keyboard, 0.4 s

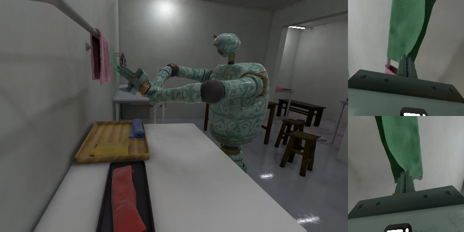R -275 23 1009, -78 -57 -25, 56 -82 11, 2. L -245 27 853, -82 -56 -12, -55 83 -14, 2. Base. Camera 386, 1 26 97, 100 -6 0

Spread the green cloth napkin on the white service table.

R> d45 r12 w11 l5 z3 L> d48 r12 w11 i1 l5 z3
